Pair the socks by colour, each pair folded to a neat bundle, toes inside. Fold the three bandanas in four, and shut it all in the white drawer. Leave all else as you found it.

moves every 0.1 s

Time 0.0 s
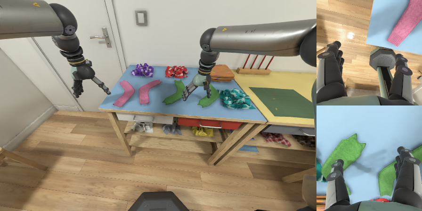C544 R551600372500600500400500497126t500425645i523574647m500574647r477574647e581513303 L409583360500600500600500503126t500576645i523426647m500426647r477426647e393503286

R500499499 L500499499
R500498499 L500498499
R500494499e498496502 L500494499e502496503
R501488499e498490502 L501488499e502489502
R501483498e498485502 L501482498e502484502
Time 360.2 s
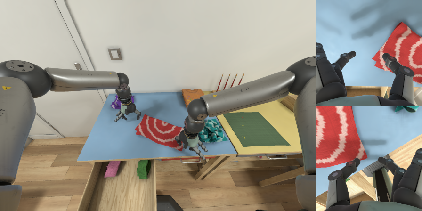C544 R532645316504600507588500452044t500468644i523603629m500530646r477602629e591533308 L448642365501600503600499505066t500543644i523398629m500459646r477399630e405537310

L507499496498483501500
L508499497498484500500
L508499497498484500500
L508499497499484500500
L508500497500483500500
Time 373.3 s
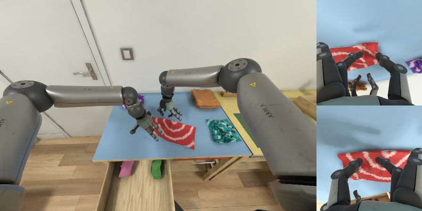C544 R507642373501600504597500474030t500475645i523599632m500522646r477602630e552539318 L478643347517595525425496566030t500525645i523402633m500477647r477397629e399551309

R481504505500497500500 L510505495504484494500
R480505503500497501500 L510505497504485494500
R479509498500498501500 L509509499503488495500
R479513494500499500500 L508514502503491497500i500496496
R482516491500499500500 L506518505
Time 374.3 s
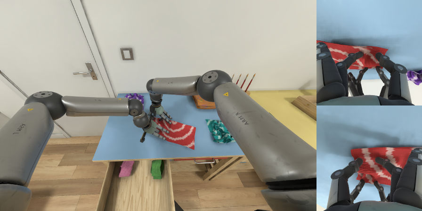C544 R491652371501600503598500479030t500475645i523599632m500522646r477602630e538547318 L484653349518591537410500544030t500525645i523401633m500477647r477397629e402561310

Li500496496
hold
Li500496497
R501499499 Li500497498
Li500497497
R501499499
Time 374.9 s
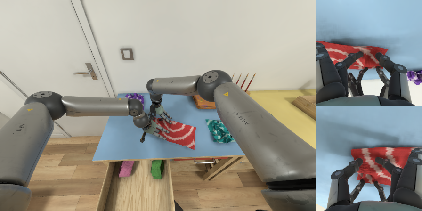C544 R492652371501600503598500479030t500475645i523599632m500522646r477602630e538547318 L484653349518591536410500544030t500525645i523399631m500477647r477397629e402561310

Li500498498
hold
L501500499
L501501499
hold
L500501499
L500502499
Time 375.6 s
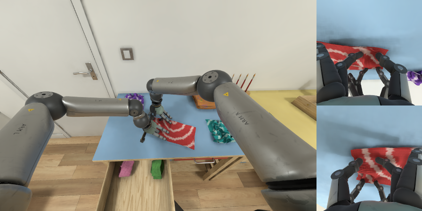C544 R492652371501600503598500479030t500475645i523599632m500522646r477602630e538547318 L484654349518591536410500544030t500525645i523399631m500477647r477397629e402562310

hold
L501501499
hold
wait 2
R501501499
R501503499 Lm500499500
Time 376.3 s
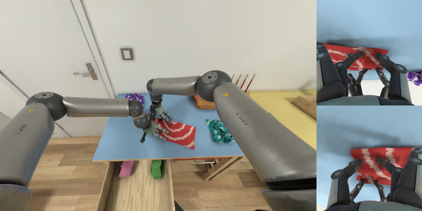C544 R492652371501600503598500479030t500475645i523599632m500522646r477602630e538548318 L484654349518591537410500544030t500525645i523399631m500477647r477397629e403562310

R501504499
R501504499 L501501499
hold
hold
R501500499
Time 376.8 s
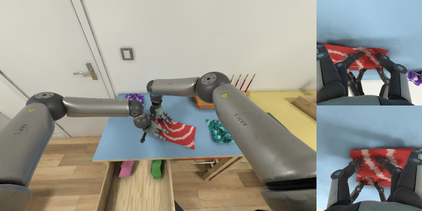C544 R492654371501600503598500479030t500475645i523599632m500522646r477602630e538549318 L484655349518591537410500544030t500525645i523399631m500477646r477397629e403562310

hold
Lt500501501
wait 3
R501500499 Lm500499500
hold
Rm500501500 Lt500501500
hold
hold
R501500500
R501500502
R502500504501501499500m500501501
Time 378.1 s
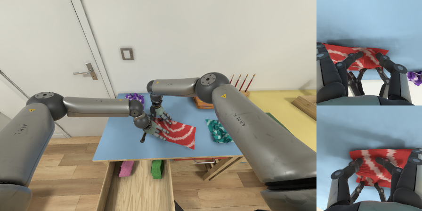C544 R492654372501600504598500479030t500475645i523599632m500523646r477602630e537549318 L484655349517591537410499544030t500525645i523399630m500477646r477397629e403562310

R503500505501502499500 Lm500499501
R503500507501502500500
R503500507t500501501
R503500508501501500500
R503500508501502500500m500502500
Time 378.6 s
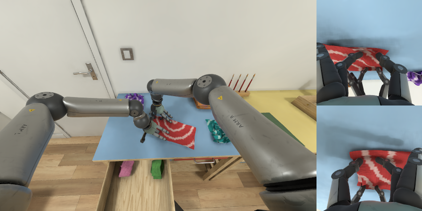C544 R493654376502600505597500476030t500476645i523599632m500523647r477602630e535551318 L484654349518591537410500544030t500525645i523399630m500477647r477397629e403562310

R504500507501502500500
R504500507502502500500 Lm500499500
R503500507t500499500
R503500508501501499500
R503500508501502499500
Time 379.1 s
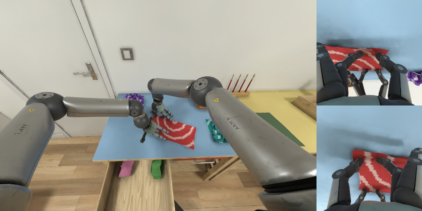C544 R494654381502600507596500473030t500477645i523599632m500524647r477602630e532553317 L484654349518591537410500544030t500525645i523399630m500477647r477397629e403562310

R504499508t500498500m500500501
R504499507502502500500m500499500
R503499505m500499500
R503499504t500498500 L500502497
Rt500498500
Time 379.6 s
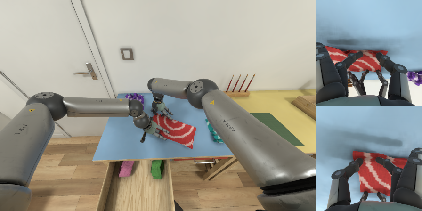C544 R495654384503600508596500471030t500476645i523599632m500523647r477602630e530554317 L484655349518591537410500544031t500526645i523399630m500477647r477397629e403562310

hold
hold
hold
L500501498
Lt500499500
R501495498t500495500m500504500 L500496498t500503500m500494500
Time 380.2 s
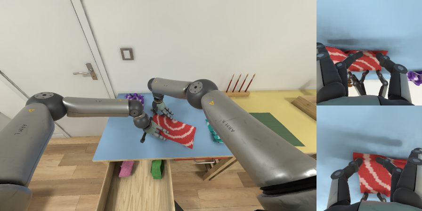C544 R495654384503600509596500471031t500475645i523599632m500523647r477602630e530554317 L484654349518591537410500544031t500525645i523399630m500477647r477397629e403562310

R501487498t500491500m500507500e499499501 L500488498t500508500m500490500
R502482498500501500500t500493500m500506500e500499500 L501482499m500492500
R503484496499502500500t500497500e499497499 L502483498498499501500t500504500m500497500
R507489494498503500500e503494502 L507486497496499502500m500501500
R514492491498503501500e516493502 L513490496495499502500
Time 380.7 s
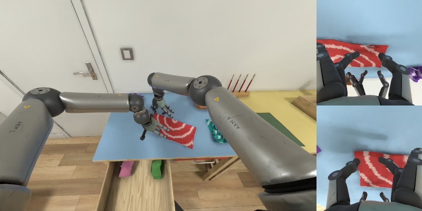C544 R497647383503600507595499468045t500468645i523599632m500530647r477602630e533550317 L485647348517593534410500543045t500532645i523399630m500469647r477397629e405558311

R522495487497504501500e528492506 L520494494495499503500
R528496483497504501500 L528495492495499503500
R534497478497504501500 L535496489495498503500
R539497475497504502500 L539497486495498503500
R538498475498503501500 L539498486495499502500
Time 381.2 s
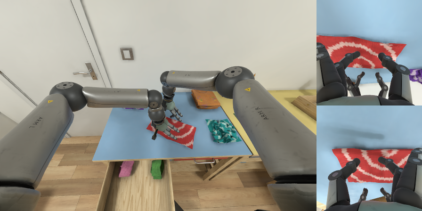C544 R513645373501600502592500461045t500468645i523599632m500530647r477602630e557544319 L501645343511596525409500541044t500532645i523399630m500470647r477397629e424556316

R532499479498502501500 L532499489497499501500
R520499486e517500498 L520499492498500501500e526486501
R507499494499501500500 L507499496e513484500
hold
hold
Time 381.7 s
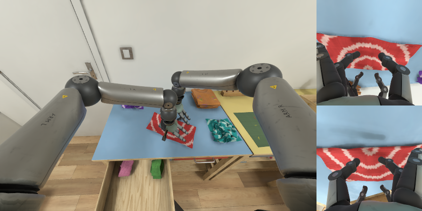C544 R521644368500600500591500459045t500468645i523599632m500530647r477602630e568542317 L510643340510597521409500541044t500532645i523399630m500470647r477397629e434551316

R499498499
hold
hold
hold
L499500499
